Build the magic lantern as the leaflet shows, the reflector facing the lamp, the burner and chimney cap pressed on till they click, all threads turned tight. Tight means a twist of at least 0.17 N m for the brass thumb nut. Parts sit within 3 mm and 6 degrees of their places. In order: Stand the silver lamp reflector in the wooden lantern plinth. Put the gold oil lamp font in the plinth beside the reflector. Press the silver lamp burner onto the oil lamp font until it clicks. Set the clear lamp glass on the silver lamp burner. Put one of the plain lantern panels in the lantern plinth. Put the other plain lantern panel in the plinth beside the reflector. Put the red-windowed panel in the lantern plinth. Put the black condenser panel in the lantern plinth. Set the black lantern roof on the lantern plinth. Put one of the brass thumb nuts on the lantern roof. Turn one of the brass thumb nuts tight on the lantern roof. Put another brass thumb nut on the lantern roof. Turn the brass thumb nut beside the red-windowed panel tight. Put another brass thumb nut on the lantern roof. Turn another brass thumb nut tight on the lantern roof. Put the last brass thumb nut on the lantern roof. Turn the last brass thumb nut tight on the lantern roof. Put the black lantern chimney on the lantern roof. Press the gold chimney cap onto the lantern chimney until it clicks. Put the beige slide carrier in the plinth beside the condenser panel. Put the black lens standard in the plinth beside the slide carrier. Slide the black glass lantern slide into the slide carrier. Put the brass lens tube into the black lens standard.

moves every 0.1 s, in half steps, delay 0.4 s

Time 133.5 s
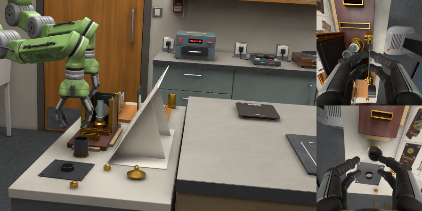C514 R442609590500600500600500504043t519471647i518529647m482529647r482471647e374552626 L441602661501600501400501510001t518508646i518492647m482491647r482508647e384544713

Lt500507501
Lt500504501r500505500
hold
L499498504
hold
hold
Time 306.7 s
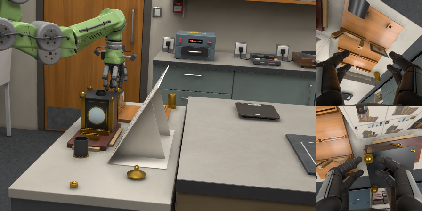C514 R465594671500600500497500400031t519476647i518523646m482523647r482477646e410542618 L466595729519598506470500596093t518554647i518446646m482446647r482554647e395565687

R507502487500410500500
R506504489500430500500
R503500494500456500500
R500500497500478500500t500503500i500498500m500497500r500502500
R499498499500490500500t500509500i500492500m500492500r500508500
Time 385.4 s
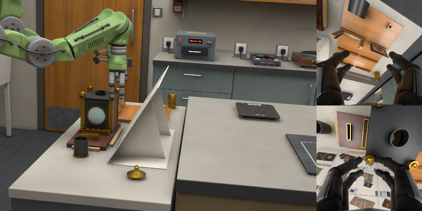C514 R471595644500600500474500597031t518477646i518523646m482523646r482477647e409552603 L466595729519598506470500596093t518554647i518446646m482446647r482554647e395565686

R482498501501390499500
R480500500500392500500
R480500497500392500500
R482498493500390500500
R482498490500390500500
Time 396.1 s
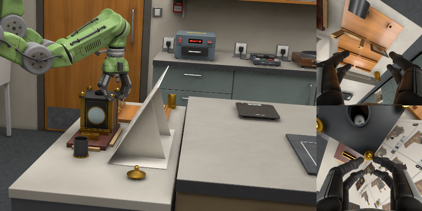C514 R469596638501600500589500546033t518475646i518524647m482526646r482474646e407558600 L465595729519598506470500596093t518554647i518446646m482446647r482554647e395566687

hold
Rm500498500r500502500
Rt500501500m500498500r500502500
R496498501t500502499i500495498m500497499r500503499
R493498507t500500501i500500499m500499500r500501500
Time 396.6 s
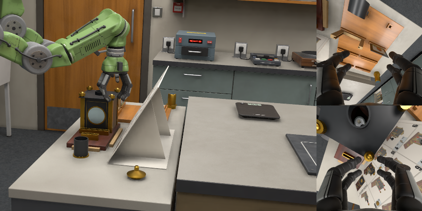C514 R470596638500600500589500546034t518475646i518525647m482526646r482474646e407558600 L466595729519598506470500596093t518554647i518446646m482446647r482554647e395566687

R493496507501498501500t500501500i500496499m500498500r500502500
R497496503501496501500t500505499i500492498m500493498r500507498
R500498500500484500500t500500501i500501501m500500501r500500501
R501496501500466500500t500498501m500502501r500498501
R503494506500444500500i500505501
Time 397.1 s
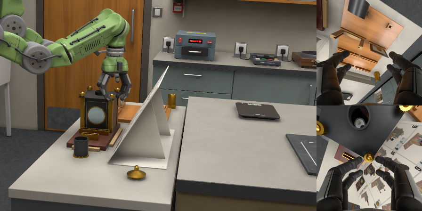C514 R469596639500600500589500546030t518476646i518522646m482524646r482476646e407558600 L466595729519598506470500596093t518554647i518446646m482446647r482554647e395566687

R506492509500422500500
R506494509500408500500i500501500
R504498510501404499500
R501504510501412499500
R499504510500428500500
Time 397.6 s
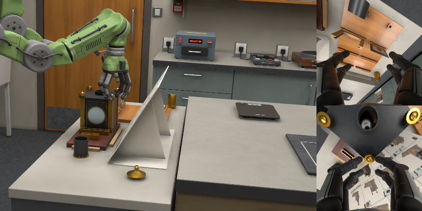C514 R470595641500600500568500573031t518476647i518523647m482523647r482477646e408555602 L466595729519598506470500596093t518554647i518446646m482446647r482554647e395566687

R497500506500450500500
R499500501500472500500
R497500500500488500500t500506500i500495500m500495500r500505500
Rt500512500i500489500m500489500r500511500
R497498497t500503499i500496499m500495499r500504499
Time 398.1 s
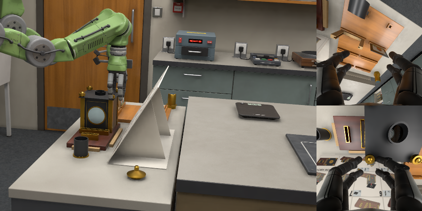C514 R471596644500600500496500600032t518476647i518524646m482523647r482477647e409553603 L466595729519598506470500596093t518554647i518446646m482446647r482554647e395566687

R497498497500500500500t500505497i500491497m500492497r500508497
Rt500508496i500486494m500490495r500511495
Rr500510496
Rt500508497m500494498
Rt500516494i500476490m500487495r500513495
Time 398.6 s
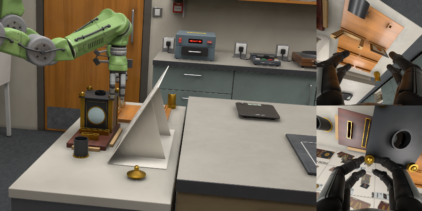C514 R471596644500600500487500599022t518482647i518520647m482516646r482484646e409552603 L466595729519598506470500596093t518554647i518446646m482446647r482554647e395566687

Rt500526487i500462479m500475485r500525485
Rt500529483i500457473m500471480r500529480
Rt500530483i500456473m500470480r500529480
hold
hold
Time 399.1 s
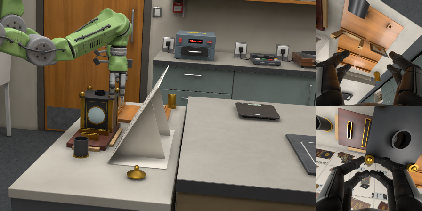C514 R471596644500600500487500599018t518484646i518518646m482506642r482495642e409552603 L466595729519598506470500596093t518554647i518446646m482446647r482554647e395566687

R500498494501514499500
R501498493501528499500
R500496492500534500500
R500496492500534500500
R501498493500520500500
hold
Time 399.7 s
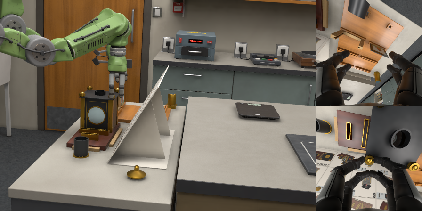C514 R471596644500600500500500600017t518485645i518517646m482505642r482495641e408553603 L465595729519598506470500596093t518554647i518446646m482446647r482554647e395566687

R499496496499502499500
hold
hold
R499498496500510500500
R499498496500520500500
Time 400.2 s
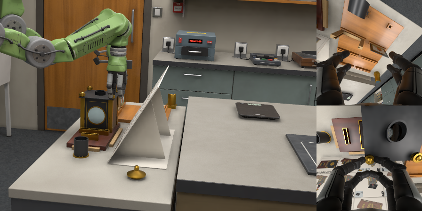C514 R471596643500600500512500599016t518485645i518518646m482505642r482495641e408554602 L465595729519598506470500596093t518554647i518446646m482446647r482554647e395566687

R499498496500524500500
R499498496500522500500
hold
R499498499500504500500
hold
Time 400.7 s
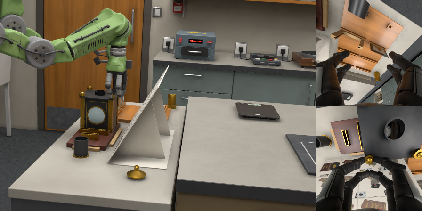C514 R471596643500600500524500597016t518485645i518517646m482505642r482495641e408554602 L466595729519598506470500596093t518554647i518446646m482446647r482554647e395566687

hold
Rt501516493i500475489m500484491r500516491
Rt500499500i500499500m500499500r500501500
Ri500501500m500501500r500499500
R497498497t500499500i500501500m500501500r500499500
Rt500499499i500501499m500501499r500499499
Rt500498500i500502500m500502500r500498500
Rt501495500i500504500m500510502r500491502
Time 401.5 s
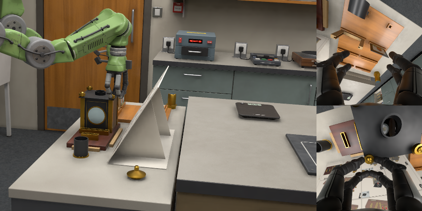C514 R471596643500600500529500596020t517482646i518519646m482507643r482493642e409554602 L466595729519598506470500596093t518554647i518446646m482446647r482554647e395566687

Ri500504500m500512503r500488503
Rt501498500i500502500m500511503r500489503
Rm500507502r500493502
Rt500500501r500496502
Rm500503501r500497501
hold
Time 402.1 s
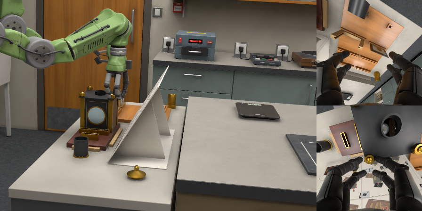C514 R471596643500600500529500596030t518477646i518523646m482518645r482482645e409554602 L466595729519598506470500596093t518554647i518446646m482446647r482554647e395566687

hold
R497488497
R497476497t500497500i500502500m500503500r500497500
R497470497t500492500i500508500m500508500r500492500
R496468496t500490500i500510500m500510500r500490500
R490470484e494480491 Le501502501
R485476467
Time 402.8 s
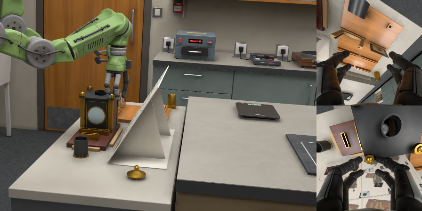C514 R471594643500600500529500596030t518477647i518523646m482523647r482477646e409553602 L466595729519598506470500596093t518554647i518446646m482446647r482554647e395566687

R472488443
R462502422500502500500
R456522408
R454542402499502501500
R456556405499504501500
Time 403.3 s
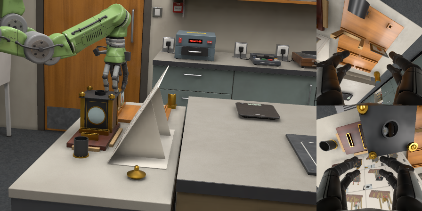C514 R469587638500600500529500596051t518467647i518533646m482533647r482467647e405551598 L466595729519598506470500596093t518554647i518446646m482446647r482554647e395566687

R459564408499506501500
R458570412
R459568416499504501500
R462556428
R468542442
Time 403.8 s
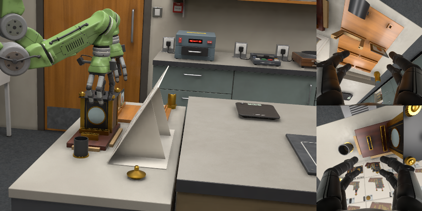C514 R457597613501600501532499595051t518467647i518533646m482533647r482467647e389563583 L465595729519598506470500596093t518554647i518446646m482446647r482554647e395566687

R477528460
R486516477
R492508489
hold
hold
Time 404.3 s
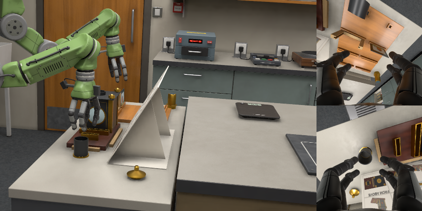C514 R448612594500600501534499594051t518467647i518533646m482533647r482467647e375571575 L465595729519598506470500596093t518554647i518446646m482446647r482554647e395566687

hold
R499508501e504514501 Le506510503
R500520503
R501534504
R500544503t500502500i500498500m500498500r500502500
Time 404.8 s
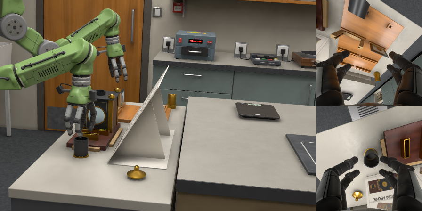C514 R447614592500600500534500594051t518467647i518533646m482533647r482467647e374572575 L466595729519598506470500596093t518554647i518446646m482446647r482554647e395566687

R497540500t500505499i500494499m500494499r500506499
R497526500t500502500i500498500m500498500r500502500
R499512499t500505499i500494499m500493499r500506499
Rt500499501i500501501m500501501r500499501
Rt500499500
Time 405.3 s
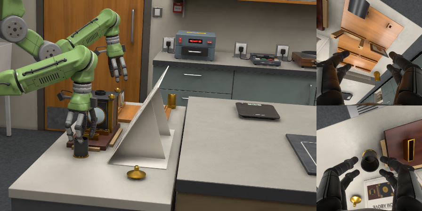C514 R447623593499600500534500594049t518468647i518533646m482532647r482468646e374577575 L466595729519598506470500596093t518554647i518446646m482446647r482554647e396567687

Rt500502501i500499501m500498501r500502501
Rt500505500i500495500m500495500r500505500
Rt500505500m500494500r500506500
Rt500506500i500495500m500494500r500506500
Rt500506500i500495500m500495500r500506500
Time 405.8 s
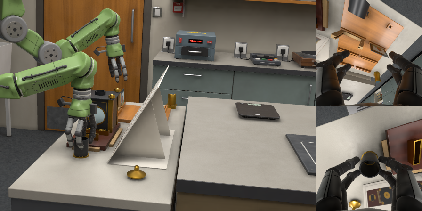C514 R447625593500600500534500594043t518471647i518530647m482529647r482471647e374577575 L465595729519598506470500596093t518554647i518446646m482446647r482554647e396567687

Rt500506498i500491498m500491497r500509497
Rt500517493i500475490m500474489r500524490
Rt500525488i500464482m500463481r500534482
Rt500522490i500468485m500468485r500530486
Rt499515494i500477491m500477491r500521491
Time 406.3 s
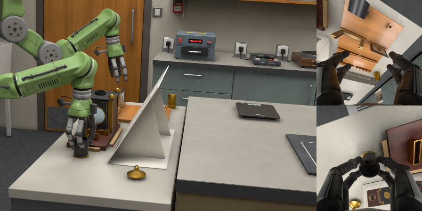C514 R447625593500600500534500594033t519476647i518525647m482524647r482478647e374577575 L466595729519598506470500596093t518554647i518446646m482446647r482554647e396567687

Rt499513495i500479492m500479492r500520492
Ri500478492m500478492
Rt498515494m500477491r500522491
R497496500i500477491r500523491
R497488500
R497480500t499516494
R499470510
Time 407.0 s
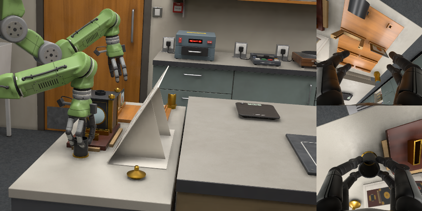C514 R447625593500600500534500594028t520478646i518523646m482521646r482479646e374577575 L466595729519598506470500596093t518554647i518446646m482446647r482554647e396567687

R499460524500498500500
R500444542500492500500
R500430559500488500500t499518493i501473489m501473488r501526489
R501418572500480500500t499521492i501470487m501470486r501529487
R504410581501474501500t499523491i501467485m501467484r501532485
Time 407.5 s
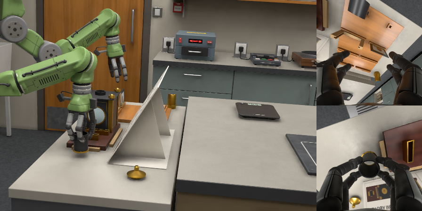C514 R447618596500600500534500594029t519478646i518523646m482521646r482479646e375575576 L466595729519598506470500596093t518554647i518446646m482446647r482554647e396567687

R505410588501468501500t499523490m501467484r501532484
R508414591500464500500t498522491i501468485m501468485r501532485
R511422596500466500500t498521491i501469486m501469485r501531486
R511428602503470500500
R512444606503476500500i501470486m501470486r501530486
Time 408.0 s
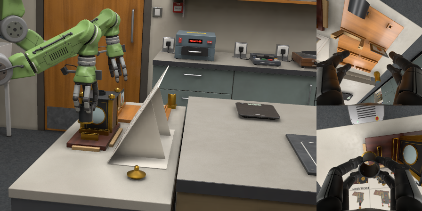C514 R448596616500600500513500599028t520479646i518522646m482521646r482479646e384561584 L466595729519598506470500596093t518554647i518446646m482446647r482554647e396567687

R512460609503482500500
R511480599501488499500t499520491i501470486m501470486r501529486
R510496581501494499500i501470487m501470487r501529487
R507504552i501470486m501470486r501529486
R503506528t498521491i501469486m501469485r501530486
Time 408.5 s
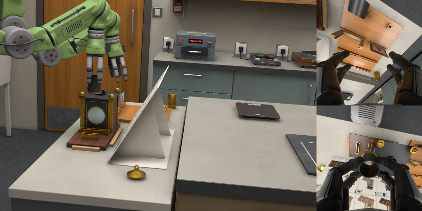C514 R452579648499600499486501599028t519479646i518522646m482521646r482479646e396544600 L466595729519598506470500596093t518554647i518446646m482446647r482554647e396567687

R499504510i501469486m501469485r501530486
Ri501469486m501469485r501531486
Ri501469486m501469485r501531486
R499500499i501469486m501469485r501530486
Ri501469486m501469485r501530486
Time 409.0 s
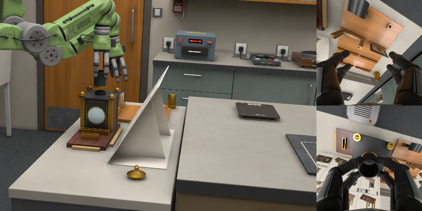C514 R454580659500600499484501599028t519479646i518522646m482521646r482479646e401544610 L466595729519598506470500596093t518554647i518446646m482446647r482554647e396567687

R499498499i502469486m502469485r502530486
Ri502469486m502469485r502530486 Le507510504
R500506497i502469486m502469485r502530486
R500512497501500501500i502469486m502469485r502530486
R500512497i502469486m502469485r502530486
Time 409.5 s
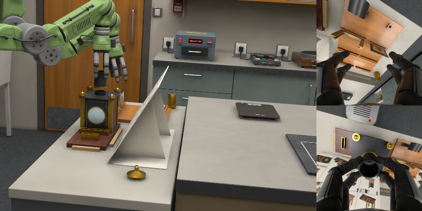C514 R454580659500600500484500599028t519479646i518522646m482521646r482479646e401544610 L466595729519598506470500596093t518554647i518446646m482446647r482554647e396567687

R499514499500500503500i502469486m502469485r502530486
R499508499i502469486m502469485r502530486e501496501 Le501502501
Ri502469486m502469485r502530486
Ri502469486m502469485r502530486
Ri502469486m502469485r502530486
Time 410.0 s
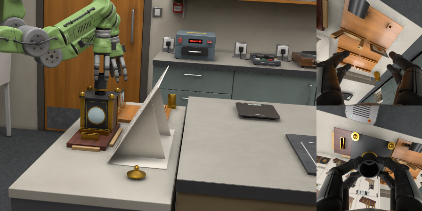C514 R454583659498600500484500599028t519479646i518522646m482521646r482479646e402547610 L466595729519598506470500596093t518554647i518446646m482446647r482554647e396569687

Ri502469486m502469485r502530486
R499502499i502469486m502469485r502530486
R497506500i502469486m502469485r502530486
R496508499i502469486m502469485r502530486
R497508497i502469485m502469485r502530486
R497510497i502469485m502469485r502530486
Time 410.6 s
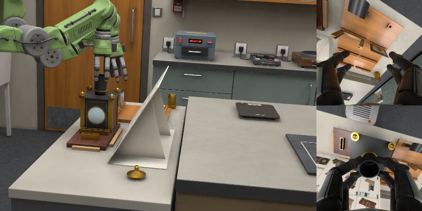C514 R455584659498600500484500599028t519479646i518522646m482521646r482479646e402546609 L465595729519598506470500596093t518554647i518446646m482446647r482554647e396569687

R499508499i502469486m502469485r502530486
R497508497i502469486m502469485r502530486
R497506497i502469486m502469485r502530486
Ri502469486m502469485r502530486
Ri502469486m502469485r502530486
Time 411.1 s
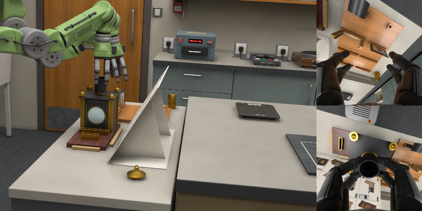C514 R455587659498600500484500599028t519479646i518522645m482521646r482479646e402548609 L466595729519598506470500596093t518554647i518446646m482446647r482554647e396569687

Ri502469486m502469485r502530486
Ri503469485m503469485r503530486
Rt499518493i502473489m502473489r502526489
Rt499508497i501488496m501488496r501512496
Rt500499500i500500501m500500501r500500501
Rt500499500i500501500m500501500r500499500
Rt500499500i500501500m500501500r500499500e501494501
Rt500499499i500501499m500501499r500499499
Rt500496500i500503500m500504500r500496500
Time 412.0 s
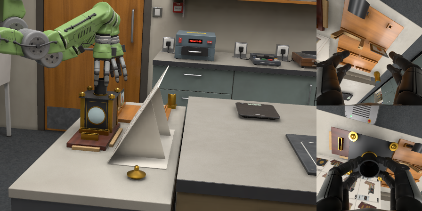C514 R454588659498600500484500599030t520477646i518524646m482522646r482478646e402549609 L465595729519598506470500596093t518554647i518446646m482446647r482554647e396569688

Rt499492500i500507500m500509500r500491500
Rt499492501i500508500m500509500
Rt499496501i500504501m500505501
R499496499t499498501i500502501
R499486499
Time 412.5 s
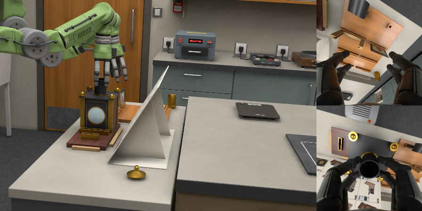C514 R455588659498600500484500599040t520472646i518528646m482527646r482473646e401548609 L466595729519598506470500596093t518554647i518446646m482446647r482554647e396568687

R497472497t500497500i500503500m500503500r500496501
R496460499t500494500i500506500m500507500r500493501
R499454496t500494500
R509462483i500504500r500496500
R518476465
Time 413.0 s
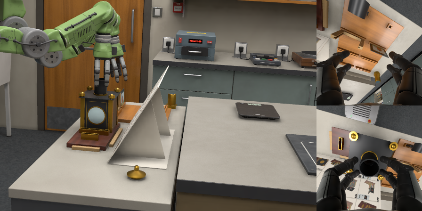C514 R455585659498600500484500599051t518466647i518534647m482533647r482467646e402546609 L466595729519598506470500596093t518554647i518446646m482446647r482554647e396568687

R530482439
R538482417
R541486397
R541488383499502499500
R537492378499506499500
